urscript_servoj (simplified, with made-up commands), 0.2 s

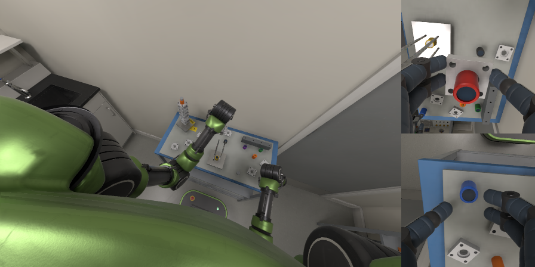R joints 1 -19 116 -39 -88 -103, 349 -296 75, -1 0 -100, -17 99 0, 35, tips 0 -27 145, 12 26 146, -12 25 147. L joints -25 11 118 -15 -90 -161, 517 50 262, 1 0 -100, 100 -2 1, 46, tips 0 32 145, 12 -31 147, -12 -31 146. Torso joints 772. Base. Camera 95 22 910, 46 17 -87, 34 -94 0
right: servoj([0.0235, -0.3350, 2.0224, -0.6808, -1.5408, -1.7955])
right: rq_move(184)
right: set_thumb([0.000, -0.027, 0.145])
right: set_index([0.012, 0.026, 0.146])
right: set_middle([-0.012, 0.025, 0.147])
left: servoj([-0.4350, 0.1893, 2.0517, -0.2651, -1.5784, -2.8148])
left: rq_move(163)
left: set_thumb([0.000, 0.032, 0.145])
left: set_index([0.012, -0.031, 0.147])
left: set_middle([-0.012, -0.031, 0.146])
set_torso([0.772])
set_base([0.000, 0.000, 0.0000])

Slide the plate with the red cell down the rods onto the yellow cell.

right: rq_move(183)
right: set_middle([-0.012, 0.026, 0.147])
left: servoj([-0.5259, 0.1863, 2.2111, -0.3281, -1.7602, -2.7923])
left: rq_move(193)
left: set_thumb([0.000, 0.023, 0.144])
left: set_index([0.012, -0.024, 0.146])
left: set_middle([-0.012, -0.025, 0.146])
set_base([0.000, 0.000, -0.0002])
